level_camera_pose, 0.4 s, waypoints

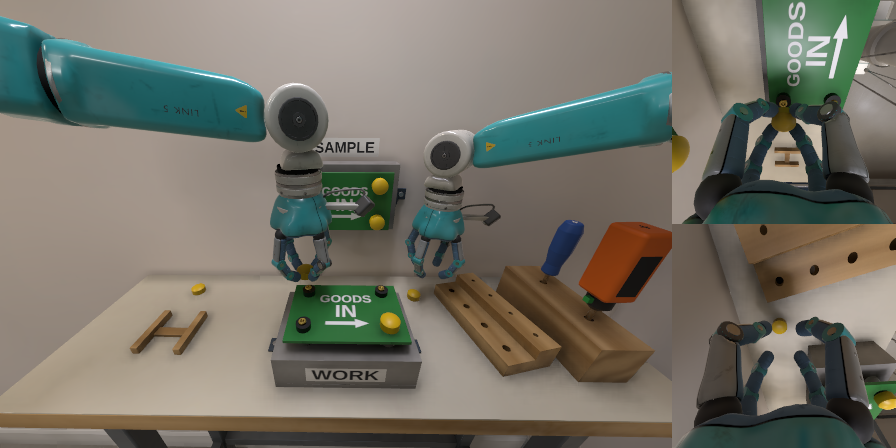R 184 262 363, 1 100 -1, -77 0 -64, 39, tips 0 -27 123, 26 0 123, 0 26 123, -27 0 123. L -48 214 289, 0 100 1, 70 0 -71, 22, tips 0 17 122, 18 0 122, 0 -18 122, -18 0 122. Base. Head 0 25. Camera 348, 0 42 91, 100 0 0
R546565341501600499423500436039t500500500i500500500m500500500r500500500 L488553322500600501570500429022t500500500i500500500m500500500r500500500 B500500500 E500500

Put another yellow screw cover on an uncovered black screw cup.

R542577343501600500428500431039t500500501i501500500 L488554322500600501570500429007t500493497i488501495m500512495r512501495
